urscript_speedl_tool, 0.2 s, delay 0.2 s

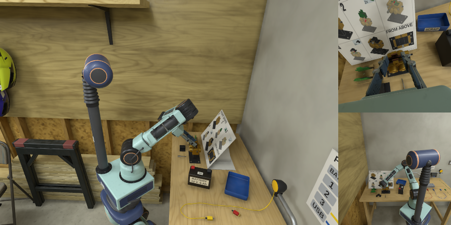R 185 789 1134, 76 65 -3, -4 0 -100, 44. Camera 1781, 1 44 90, 100 -2 0

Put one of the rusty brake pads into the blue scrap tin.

speedl(in_tool([0.000, 0.000, 0.000, 0.00, 0.00, 0.00]), a=5)
rq_move(247)
